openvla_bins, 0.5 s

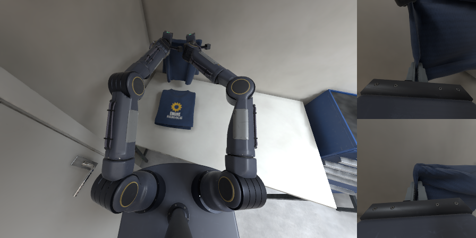R 90 -482 743, 15 -70 70, 21 71 67, 7. L -53 -498 752, 16 -68 71, -23 67 70, 6. Base. Head 0 57. Camera 1588, 0 -54 -84

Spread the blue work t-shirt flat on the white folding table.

127 140 114 108 114 110 19 125 140 114 109 138 150 16 128 128 128 128 128
